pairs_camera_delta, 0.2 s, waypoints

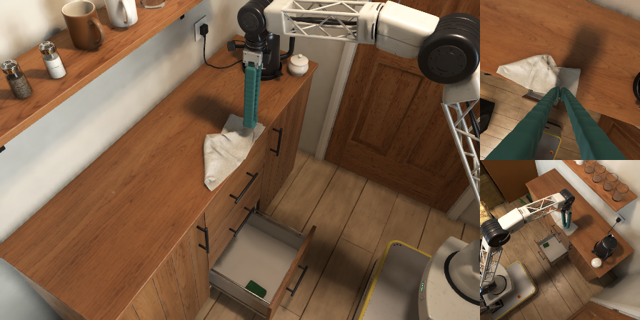R 38 -151 1427, -3 65 76, 31 -72 62, 1. Camera 1822, 3 -65 -76

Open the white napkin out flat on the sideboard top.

position x=-8 y=-5 z=-6 rotation rx=+0.1 ry=-3.2 rz=-3.8 grip=-1
